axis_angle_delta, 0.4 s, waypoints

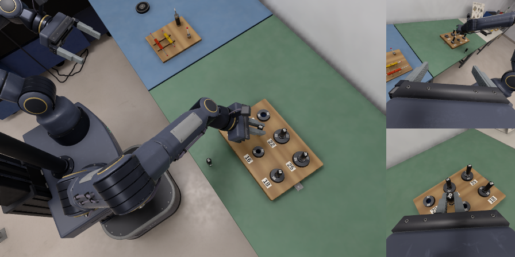R 624 -324 126, 64 -41 -65, -54 -84 0, 15. L 307 154 311, 53 -69 -49, -69 -69 22, 110. Base. Camera 364 -525 925, 10 38 -92, 83 -53 -13

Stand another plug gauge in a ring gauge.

right position: 2.3 1.9 -0.2; rotation: 0.03 -0.08 1.00 2.8; gripper: 0.0
left position: 0.0 0.0 0.0
base: 0.0 0.0 0.0
